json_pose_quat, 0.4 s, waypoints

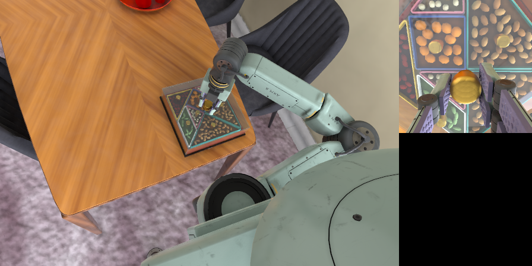R 566 -123 830, 0 0 -100, -64 -77 0, 30. Base. Camera 236 164 1544, 30 -29 -91, -31 -93 19
{"arm": {"position": [0.566, -0.123, 0.830], "rotation": [0.002, -0.940, 0.341, -0.001], "gripper": 0.030}, "base": [0.000, 0.000, 0.000]}

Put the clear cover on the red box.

{"arm": {"position": [0.565, -0.123, 0.831], "gripper": 0.056}}
